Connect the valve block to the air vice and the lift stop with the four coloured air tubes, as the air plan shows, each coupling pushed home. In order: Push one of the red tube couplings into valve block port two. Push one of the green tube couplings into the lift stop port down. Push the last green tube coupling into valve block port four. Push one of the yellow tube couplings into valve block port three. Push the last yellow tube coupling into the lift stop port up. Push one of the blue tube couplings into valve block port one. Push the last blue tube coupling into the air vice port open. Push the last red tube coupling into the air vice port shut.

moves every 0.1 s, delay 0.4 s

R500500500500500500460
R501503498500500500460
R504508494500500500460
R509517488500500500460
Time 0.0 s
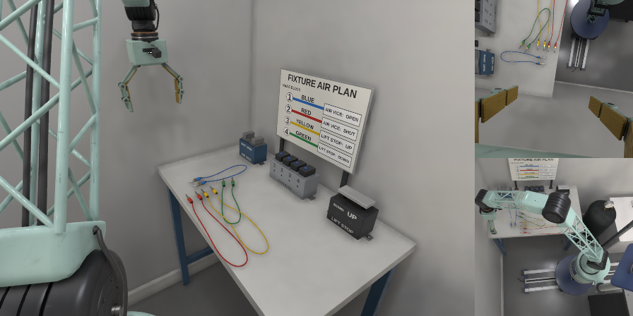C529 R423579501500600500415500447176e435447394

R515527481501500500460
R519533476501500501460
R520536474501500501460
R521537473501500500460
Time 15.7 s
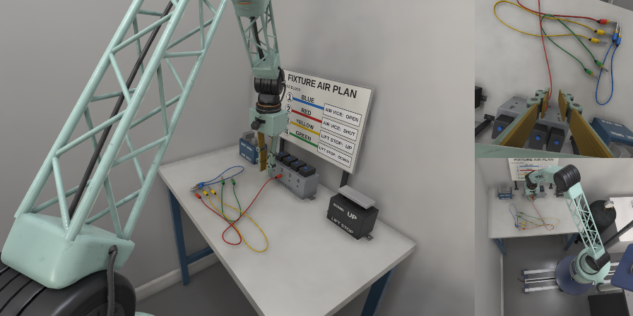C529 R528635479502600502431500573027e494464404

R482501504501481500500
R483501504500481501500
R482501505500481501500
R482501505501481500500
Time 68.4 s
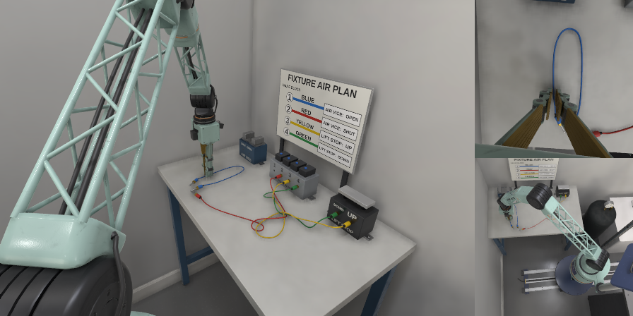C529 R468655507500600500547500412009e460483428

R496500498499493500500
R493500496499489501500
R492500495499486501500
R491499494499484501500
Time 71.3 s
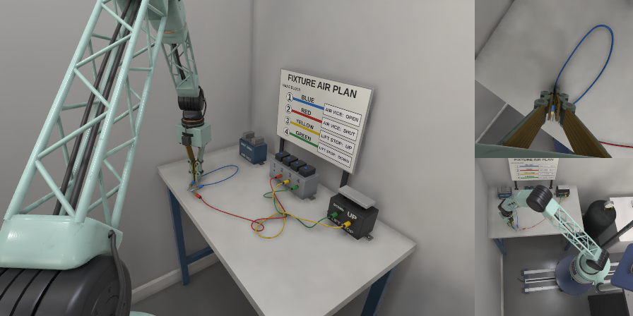C529 R457655496499600497590500456004e454478425

hold
hold
hold
hold
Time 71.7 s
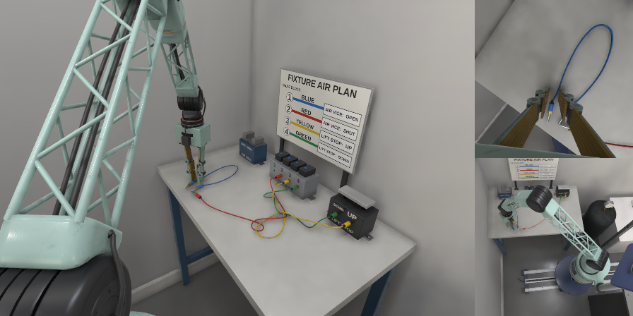C529 R457655496499600497590500456027e454478425

hold
hold
R500495500
R500490500
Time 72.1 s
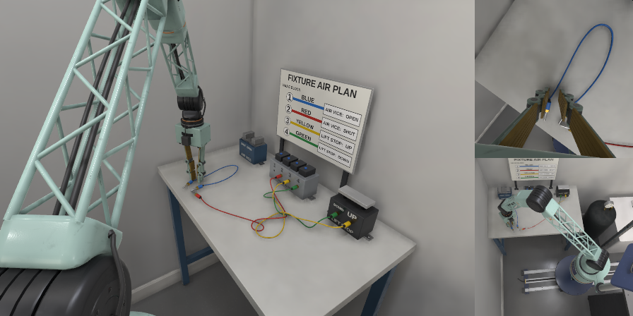C529 R457655496499600497590500456027e454478425

R498482498500501501500
R496477497499503501500
R493477493499506500500
R489482491499507500500
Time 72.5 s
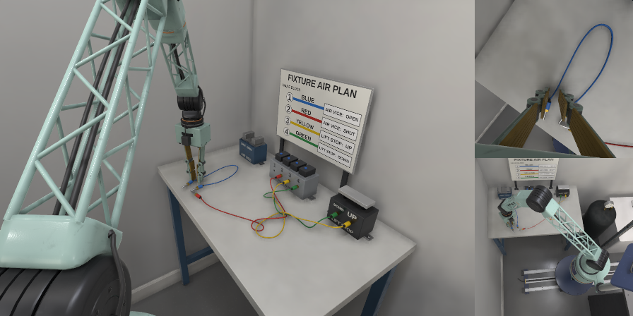C529 R457654496499600497590500456027e454477424

R489489491499507500500
R492494493499506500500
R495498496
hold
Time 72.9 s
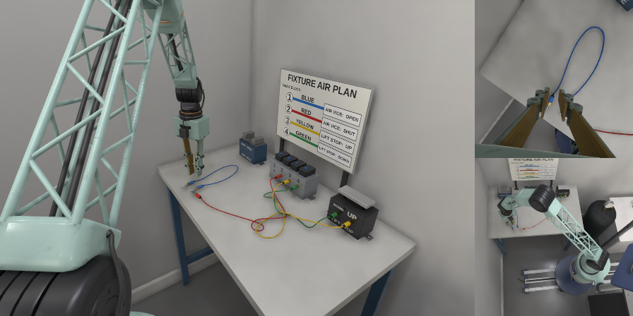C529 R455645494498600497587500450027e452470419

hold
hold
hold
hold
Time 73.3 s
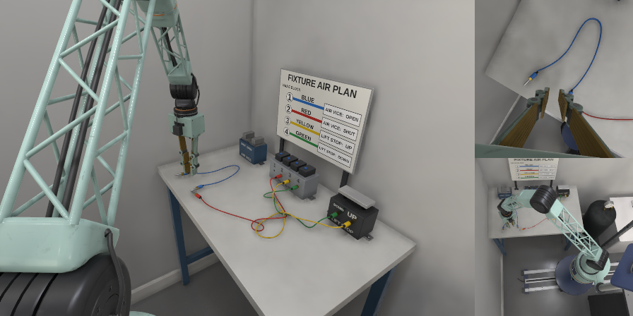C529 R451643491498600497583500445027e450468417

hold
hold
hold
hold
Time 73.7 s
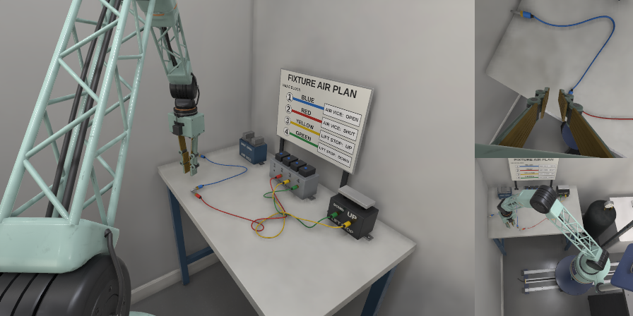C529 R451643491498600496584500445027e451469418

hold
hold
hold
hold
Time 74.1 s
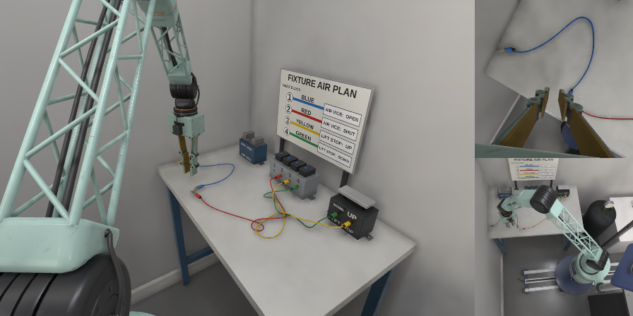C529 R451643491498600496584500445027e451469418

hold
hold
hold
hold
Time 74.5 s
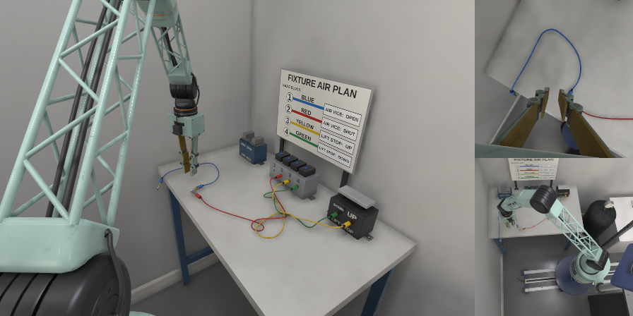C529 R451643491498600496584500445027e451469418

hold
hold
hold
hold
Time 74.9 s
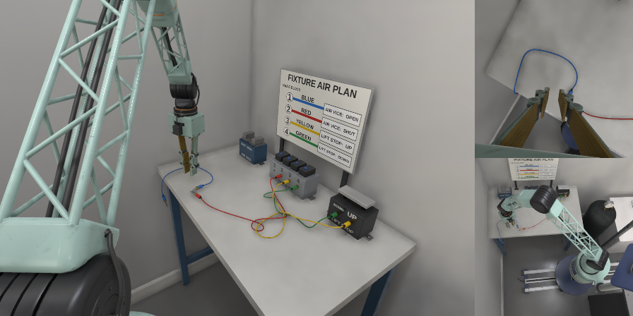C529 R451643491498600496584500445027e451469418

hold
hold
hold
hold
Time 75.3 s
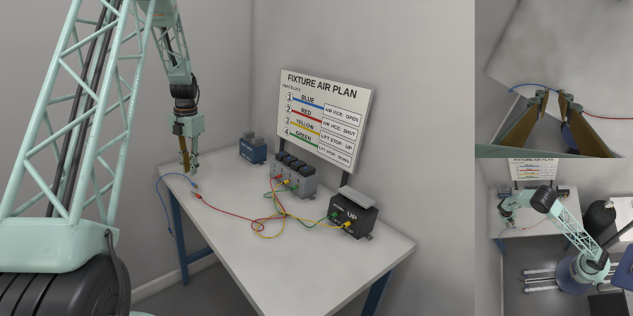C529 R451643491498600496584500445027e451469418

hold
hold
hold
hold
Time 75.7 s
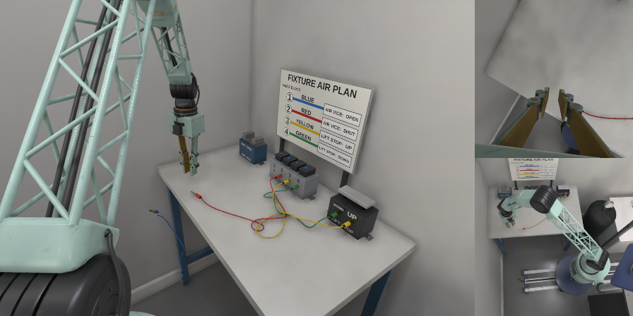C529 R451643491498600496584500445027e451469418

hold
hold
hold
hold
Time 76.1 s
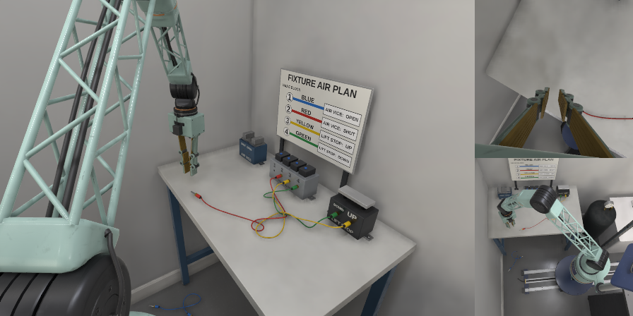C529 R451643491498600496584500445027e451469418

hold
hold
hold
hold
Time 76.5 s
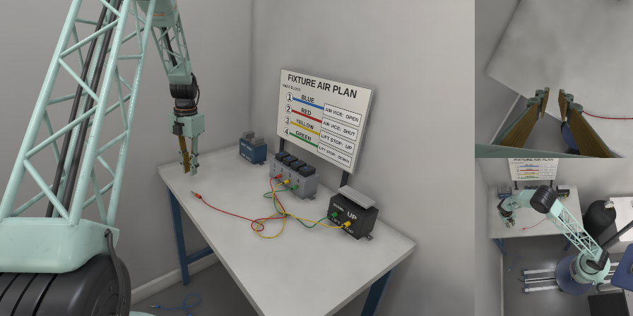C529 R451643491498600496584500445027e451469418

hold
hold
hold
hold
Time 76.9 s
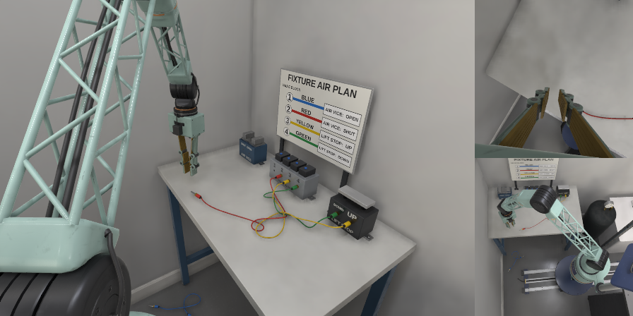C529 R451643491498600496584500445027e451469418

hold
hold
hold
hold
